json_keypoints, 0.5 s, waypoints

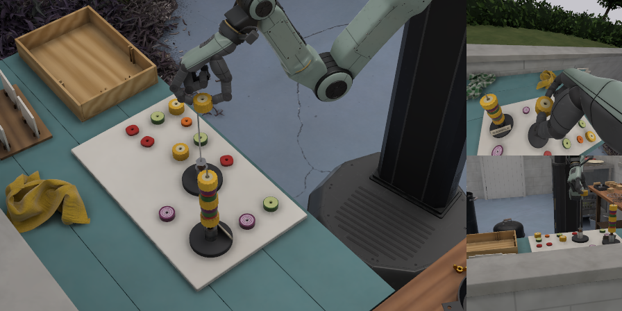R 623 -253 1050, 32 27 -91, 64 -77 0, 24, tips 22 26 129, 23 85 131, 8 54 76, -14 52 67. Camera 1543 618 2275, -51 -43 -74, -64 77 -1
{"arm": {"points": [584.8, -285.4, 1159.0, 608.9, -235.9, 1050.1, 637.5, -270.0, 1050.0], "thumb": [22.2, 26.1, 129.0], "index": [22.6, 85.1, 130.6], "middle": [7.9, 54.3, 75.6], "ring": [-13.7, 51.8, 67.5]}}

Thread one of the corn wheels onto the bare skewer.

{"arm": {"points": [583.2, -305.1, 1157.9, 612.4, -261.6, 1048.9, 631.3, -284.2, 1048.9], "thumb": [22.1, 28.1, 128.1], "index": [22.7, 81.2, 129.4], "middle": [8.9, 53.8, 76.9], "ring": [-13.7, 50.9, 68.3]}}
